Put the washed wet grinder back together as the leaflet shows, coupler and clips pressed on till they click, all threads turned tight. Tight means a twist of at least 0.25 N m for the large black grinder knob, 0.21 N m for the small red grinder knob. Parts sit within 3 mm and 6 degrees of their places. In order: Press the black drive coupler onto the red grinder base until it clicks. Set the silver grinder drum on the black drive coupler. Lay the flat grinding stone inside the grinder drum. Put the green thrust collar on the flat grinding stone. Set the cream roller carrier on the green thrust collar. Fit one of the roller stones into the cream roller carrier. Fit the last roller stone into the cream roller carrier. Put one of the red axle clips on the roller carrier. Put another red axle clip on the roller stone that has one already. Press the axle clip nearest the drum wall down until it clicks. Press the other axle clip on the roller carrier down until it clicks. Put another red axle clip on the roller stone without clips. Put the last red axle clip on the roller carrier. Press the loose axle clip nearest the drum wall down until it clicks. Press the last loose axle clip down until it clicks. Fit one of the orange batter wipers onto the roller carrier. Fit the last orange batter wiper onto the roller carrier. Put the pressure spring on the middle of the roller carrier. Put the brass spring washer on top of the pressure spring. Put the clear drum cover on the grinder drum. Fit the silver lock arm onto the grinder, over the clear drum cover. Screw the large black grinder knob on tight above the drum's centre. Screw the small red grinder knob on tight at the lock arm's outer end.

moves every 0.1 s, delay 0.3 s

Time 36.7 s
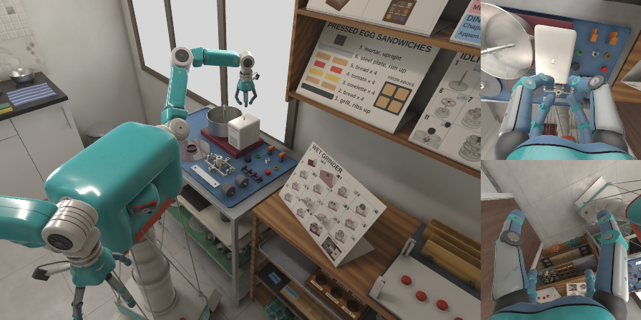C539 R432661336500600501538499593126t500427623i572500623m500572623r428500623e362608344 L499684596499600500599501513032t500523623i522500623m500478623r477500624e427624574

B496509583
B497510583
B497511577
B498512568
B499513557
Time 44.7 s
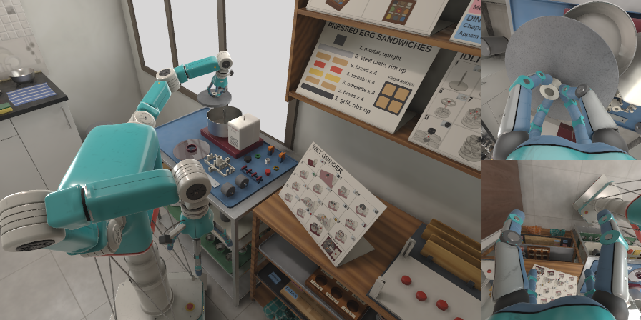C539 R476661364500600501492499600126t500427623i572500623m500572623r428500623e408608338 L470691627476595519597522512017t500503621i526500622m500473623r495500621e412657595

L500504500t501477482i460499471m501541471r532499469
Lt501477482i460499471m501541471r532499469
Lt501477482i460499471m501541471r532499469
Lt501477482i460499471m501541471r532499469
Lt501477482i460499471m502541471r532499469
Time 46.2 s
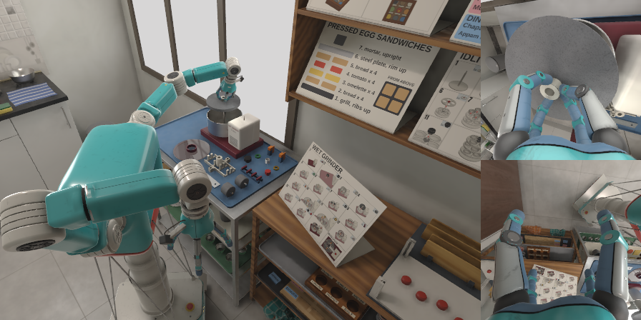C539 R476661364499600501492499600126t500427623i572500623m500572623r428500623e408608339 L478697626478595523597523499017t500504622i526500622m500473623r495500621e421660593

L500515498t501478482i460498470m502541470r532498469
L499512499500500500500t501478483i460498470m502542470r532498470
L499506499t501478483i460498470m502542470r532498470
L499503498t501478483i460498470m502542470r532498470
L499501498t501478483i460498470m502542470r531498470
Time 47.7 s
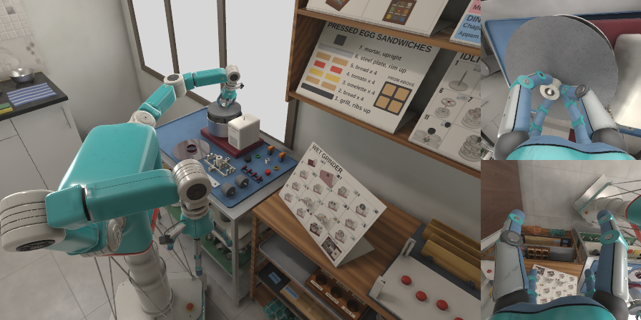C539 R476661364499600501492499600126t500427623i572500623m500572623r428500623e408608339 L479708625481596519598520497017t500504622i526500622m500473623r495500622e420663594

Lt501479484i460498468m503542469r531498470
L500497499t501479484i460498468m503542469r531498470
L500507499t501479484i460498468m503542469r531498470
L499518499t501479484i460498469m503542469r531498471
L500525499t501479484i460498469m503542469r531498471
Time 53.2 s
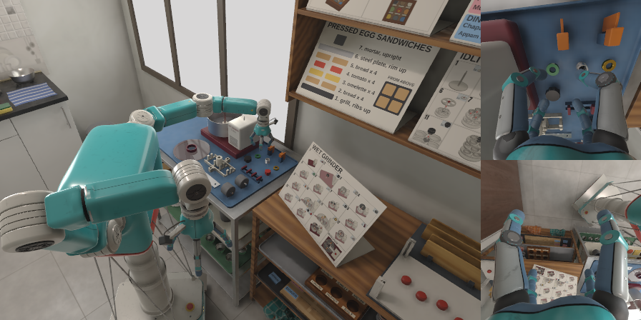C539 R476661363499600501492499600126t500427623i572500623m500572623r428500623e408608338 L526738573499600502599502487060t500537623i536500623m500463623r463500623e454677572

L499499500
hold
hold
hold
hold
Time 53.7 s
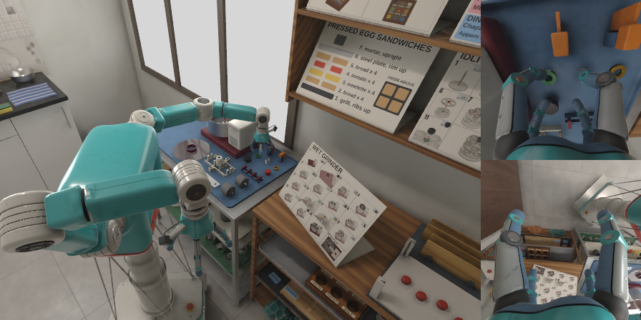C539 R476661363499600501492499600126t500427623i572500623m500572623r428500623e408608339 L526745573500600501599500487060t500537623i536500623m500463623r463500623e454682572

L500499500
hold
L500499500
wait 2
L498507500
L498516500499500499500
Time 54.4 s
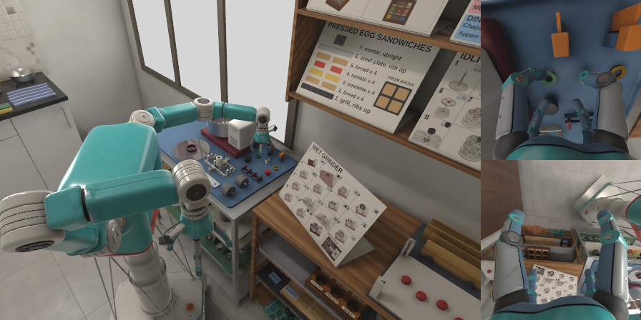C539 R476661363499600501492499600126t500427623i572500623m500572623r428500623e408608339 L526746573500600501599500487060t500537623i536500623m500463623r463500623e455682572

L498519501
L500515500
L499512500
L499508500
L500503500
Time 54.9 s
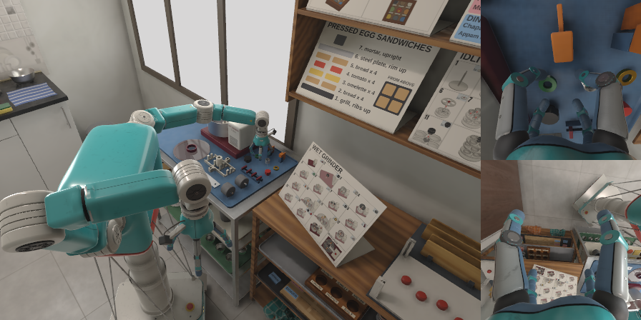C539 R476661364499600501492499600126t500427623i572500623m500572623r428500623e408608339 L526753573501600500599499487060t500537623i536500623m500463623r463500623e454686571

L500500500
hold
hold
hold
hold
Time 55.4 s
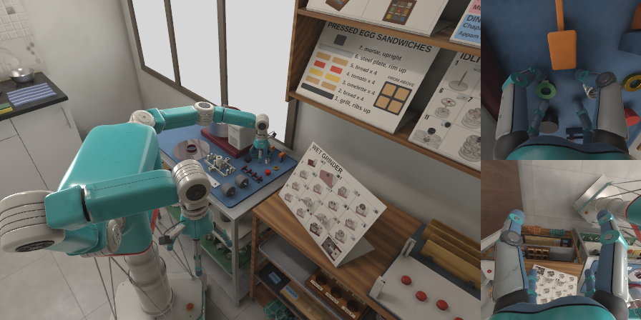C539 R476661363499600501492499600126t500427623i572500623m500572623r428500623e408608339 L526756573501600500599499487060t500537623i536500623m500463623r463500623e455687570

L499499499
L499500500
hold
L500500500
hold
Li501500500
Lt500496500i496500500m500504500r504500500
L499500500t500495500i495500500m500505500r505500500
Lt500495500r505500500
Lt500495500i495500500m500505500r505500500
Lt500495500i495500500m500505500r505500500
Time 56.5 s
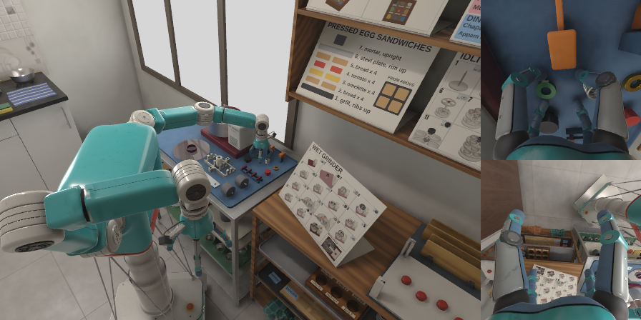C539 R476661363499600501492499600126t500427623i572500623m500572623r428500623e408608338 L526756573501600500599499487059t500536623i536500623m500463623r464500623e455687570

Li495500500r504500500
Li496500500m500505500
Lm500505500
L501498499m500505500
L501488499t500499500i498500500m500502500r501500500
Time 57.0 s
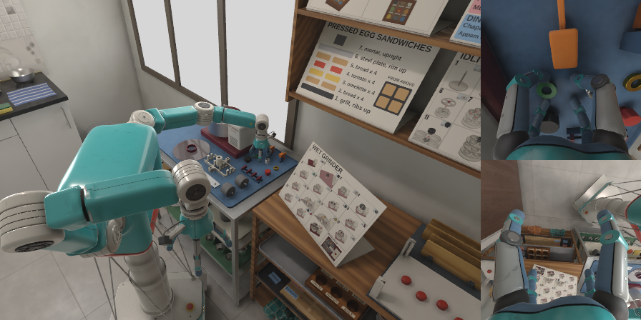C539 R476661363500600501492499600126t500427623i572500623m500572623r428500623e408608339 L526756573500600500599500487048t500528623i529500623m500467623r472500623e455687570

L500475500t500500499i499500500m500505500
L498457501500499500500t500501500m500505499
L496445502t500501500m500506499
L496438504500499500500i498500499m500505499
L495437505500499500500m500505499
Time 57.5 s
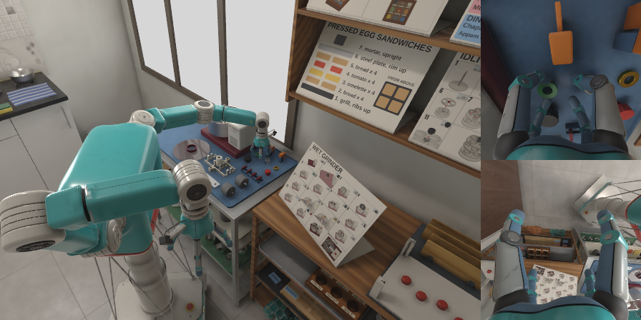C539 R476661363499600501492499600126t500427623i572500623m500572623r428500623e408608339 L526749573501600500599499487044t500527623i528500624m500470624r473500623e454682572

L492438508500498500500i497500499
L489440511500498501500i496500499
L485441516
L480445521500499500500
L473454529500498500500i495500498
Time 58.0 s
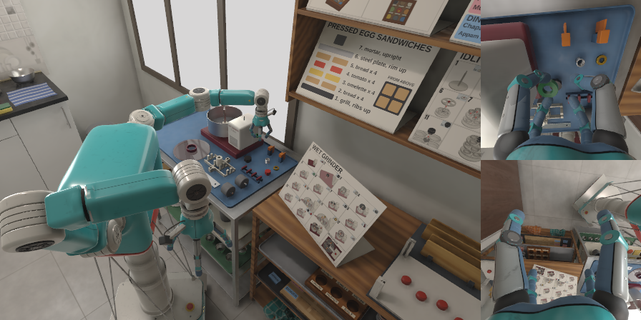C539 R476661363499600501492499600126t500427623i572500623m500572623r428500623e408608339 L524720576501600500599499489042t500528623i529500624m500473623r473500623e451670576

L467464536i494500498
L463480541499499501500
L460494544500499500500
L459503546500498500500i494500499
L459507546
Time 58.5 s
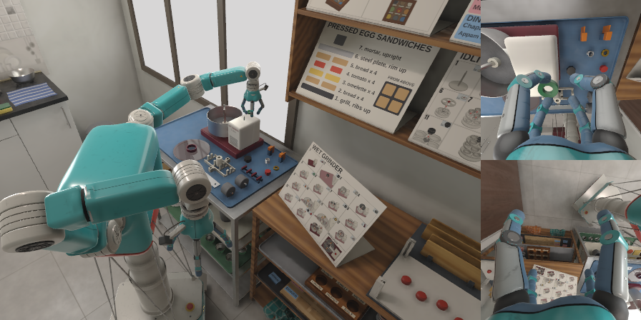C539 R476661363499600501492499600126t500427623i572500623m500572623r428500623e408608339 L510692591500600500600500492042t500528623i529500623m500473623r473500623e438657585

L460510545500499500500
L462513543500499500500i494500498
L469515535500499500500
L478516524i493500498m500504498
L489510512
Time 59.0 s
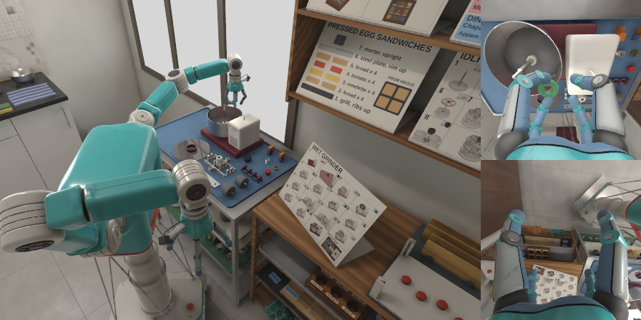C539 R476661363499600501492499600126t500427623i572500623m500572623r428500623e408608339 L488696615500600500600500495042t500528623i528500623m500472623r473500623e419656594

L496503504m500505498
hold
hold
L499500501500499500500
L498503502m500506499
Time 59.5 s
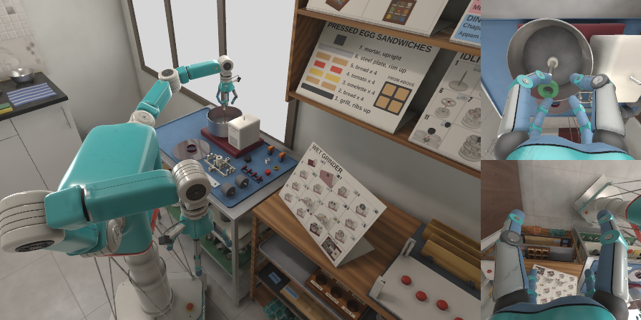C539 R476661363499600501492499600126t500427623i572500623m500572623r428500623e408608338 L480701624500600500600500495043t500528623i527500623m500472623r473500623e414657595

L498512502
L498520501
L499520500
L499516500
L499511500m500507498
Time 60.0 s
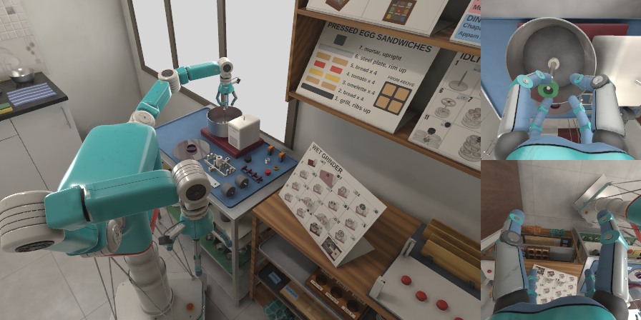C539 R476661363500600501492499600126t500427623i572500623m500572623r428500623e408608339 L479705625500600500600500496042t500528623i527500623m500472623r473500623e414657595

L499508500
hold
hold
L500499500i493500499
hold
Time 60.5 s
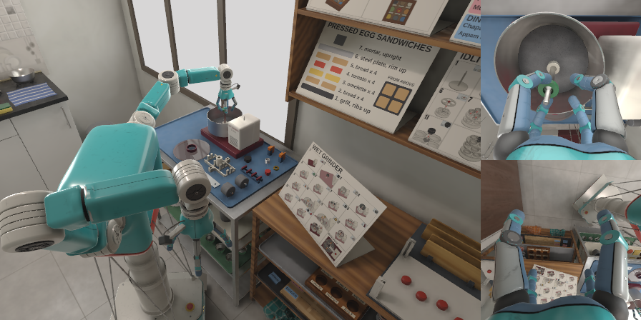C539 R476661363499600501492499600126t500427623i572500623m500572623r428500623e408608339 L479713625500600500600500496042t500528623i528500623m500472623r473500623e413660596

Lm500507498
Li493500498
L500503499503500503500
L500511499507500507500
L501517499510500509500
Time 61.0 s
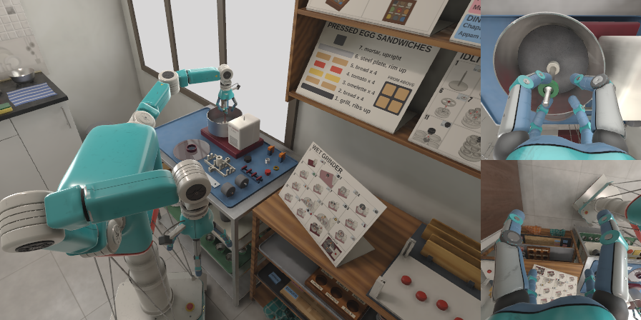C539 R476661363499600501492499600126t500427623i572500623m500572623r428500623e408608339 L479713625500600500600500496042t500528623i528500624m500472623r473500623e413660596

L501519499511500509500i493500497
L501521498509500508500
L500523499507500506500m500508498
L500523500505500504500
L500522500503500503500
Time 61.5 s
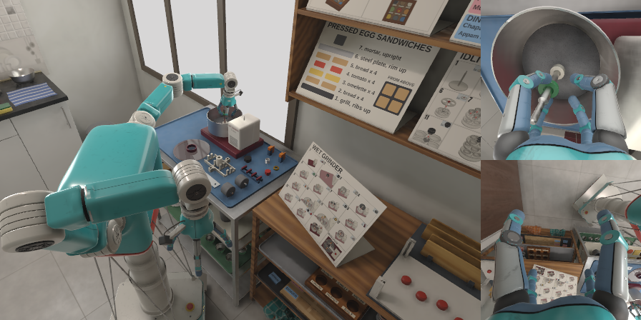C539 R476661363499600501492499600126t500427623i572500623m500572623r428500623e408608339 L479721625487598514599514497042t500528623i527500623m500472623r473500623e417662595

L499519500
L500514500i493500498m500508497
L499507500
L499502500
hold
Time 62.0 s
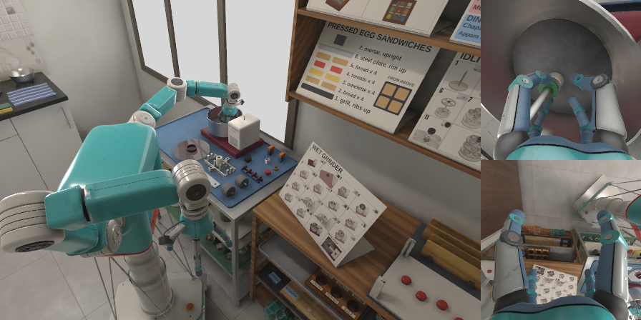C539 R476661363499600501492499600126t500427623i572500623m500572623r428500623e408608338 L479733625481596520598520498042t500528623i527500623m500472623r473500623e421668594

L500499500
Li492500498m500507498
hold
Lt500504500i497500498m500502498r495500500
Lt500509500i503500499m500496499r491500500
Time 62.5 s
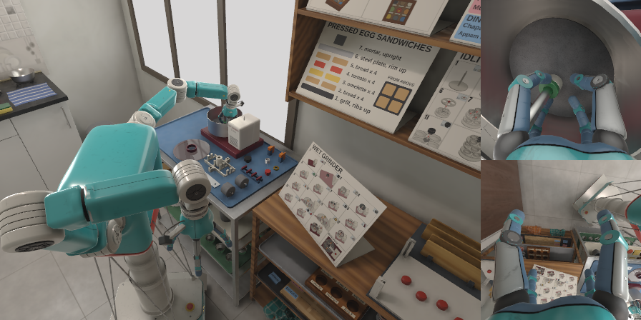C539 R476661363499600501492499600126t500427623i572500623m500572623r428500623e408608338 L479734625481596520598520498041t500528623i528500623m500473623r473500623e421669594

Li504500499m500495499
Li505500499m500494500
Li505500500m500495501
Li504500501m500496501
Li503500501m500497501r499500500
hold
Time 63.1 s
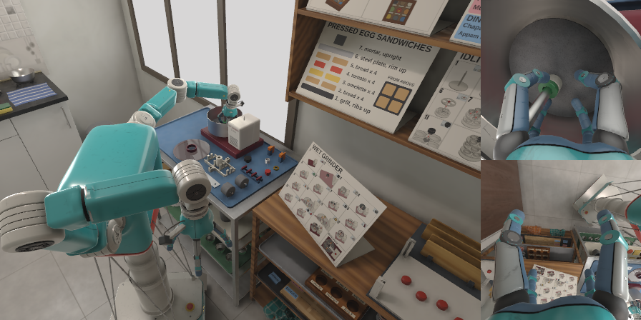C539 R476661363499600501492499600126t500427623i572500623m500572623r428500623e408608338 L479734625481596520598520498055t500536623i531500622m500468622r465500623e421669594

L499497500
L499486500
L500472500
L499462500498500498500
L499457500495500495500
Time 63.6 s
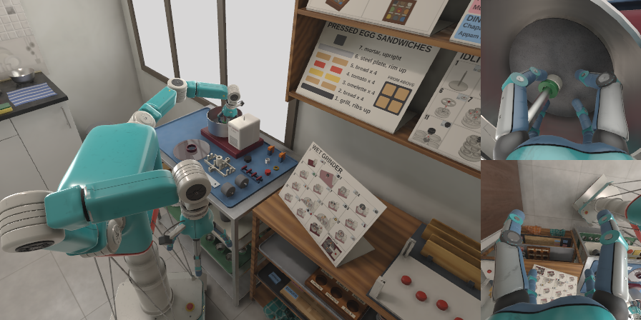C539 R476661363499600501492499600126t500427623i572500623m500572623r428500623e408608339 L479733625481596520598520498059t500537623i536500623m500464623r464500623e421668594

L498448501492500493500
L498443499490500491500
L496454485492500493500
L495471468495500496500
L494488451497500498500
